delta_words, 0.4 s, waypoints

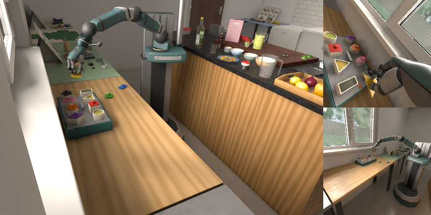R -426 460 1183, 0 100 -1, -60 -1 -80, 8, tips 15 35 124, 24 58 125, 6 57 125. Base. Camera 643, 3 48 88, 100 -5 0

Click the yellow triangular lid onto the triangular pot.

R right 63 down 41 near 69 tipnear 1 ccw 6 close 8t500507498i500497499m500496498
